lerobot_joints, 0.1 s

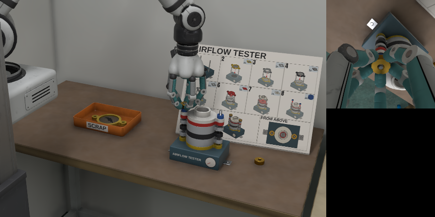R joints 49 29 110 0 42 55, 389 -379 164, 0 0 -100, -24 -97 0, 22, tips 0 -19 146, 18 -5 146, 11 16 146, -12 15 146, -18 -5 147. Torso joints 736. Camera -783 -767 690, 85 33 -40, 37 -93 2
{"j1.pos": 49.1, "j2.pos": 28.9, "j3.pos": 109.6, "j4.pos": 0.0, "j5.pos": 41.6, "j6.pos": 54.6, "grip.pos": 14, "thumb_x.pos": 0.0, "thumb_y.pos": -18.8, "thumb_z.pos": 146.2, "index_x.pos": 18.3, "index_y.pos": -5.3, "index_z.pos": 146.4, "middle_x.pos": 11.1, "middle_y.pos": 15.8, "middle_z.pos": 146.2, "ring_x.pos": -11.8, "ring_y.pos": 15.5, "ring_z.pos": 145.8, "little_x.pos": -17.8, "little_y.pos": -5.5, "little_z.pos": 146.6, "t1.pos": 735.8}

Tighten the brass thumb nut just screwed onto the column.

{"j1.pos": 49.1, "j2.pos": 28.9, "j3.pos": 109.6, "j4.pos": 0.1, "j5.pos": 41.7, "j6.pos": 81.3, "grip.pos": 5, "thumb_x.pos": 0.0, "thumb_y.pos": -8.5, "thumb_z.pos": 141.2, "index_x.pos": 2.9, "index_y.pos": -1.8, "index_z.pos": 137.9, "middle_x.pos": 1.5, "middle_y.pos": 3.4, "middle_z.pos": 138.2, "ring_x.pos": -3.1, "ring_y.pos": 4.8, "ring_z.pos": 138.8, "little_x.pos": -2.8, "little_y.pos": -1.5, "little_z.pos": 138.6, "t1.pos": 735.8}
